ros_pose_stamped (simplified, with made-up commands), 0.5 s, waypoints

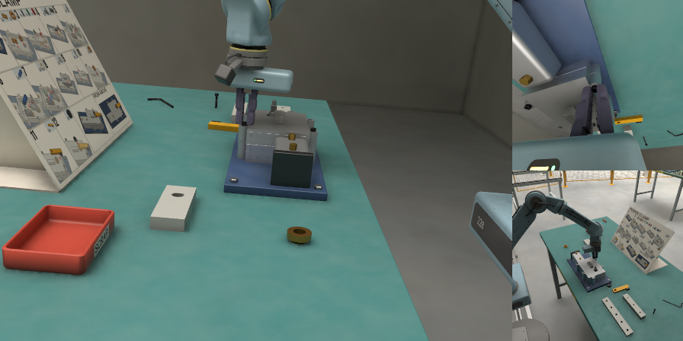R 614 -85 88, 0 -1 -100, 99 -11 1, 7. Base. Camera 571 902 317, 1 -95 -31, -100 -4 8
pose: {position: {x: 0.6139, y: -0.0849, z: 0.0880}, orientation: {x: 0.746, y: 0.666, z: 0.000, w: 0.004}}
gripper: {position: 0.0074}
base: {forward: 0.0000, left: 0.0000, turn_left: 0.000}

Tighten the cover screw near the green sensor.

pose: {position: {x: 0.6119, y: -0.0850, z: 0.0880}, orientation: {x: 0.887, y: 0.461, z: -0.002, w: 0.004}}
gripper: {position: 0.0000}
base: {forward: 0.0000, left: 0.0006, turn_left: 0.000}
